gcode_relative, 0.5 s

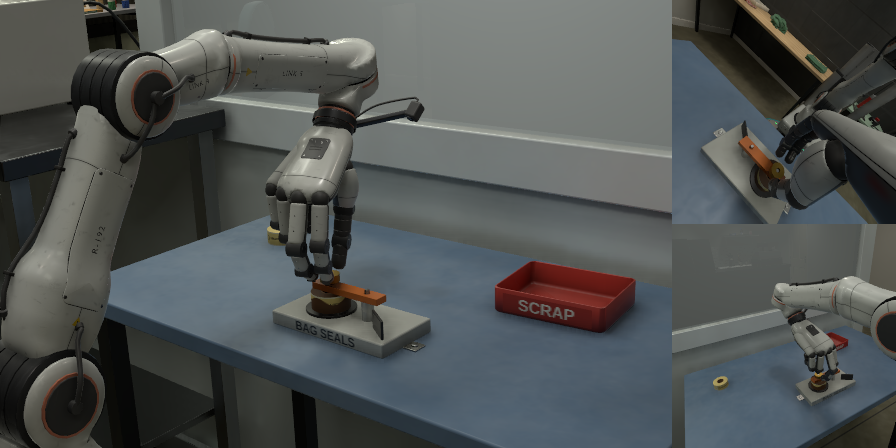R 519 -6 93, 0 0 -100, -95 -31 0, 38, tips 21 37 177, 34 96 178, 8 96 177, -14 57 94, -31 55 84. Base. Camera -379 -959 569, 66 69 -30, 71 -70 -5

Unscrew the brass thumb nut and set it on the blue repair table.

G91 G1 X0.0 Y-0.1 Z-7.3 A0.2 B0.0 C-0.6 S18.5
M100 (thumb) 1.0 14.4 -2.8
M100 (index) -0.9 -7.0 -1.0
M100 (middle) 0.0 -7.6 -1.0
M100 (ring) 0.9 -0.2 -1.7
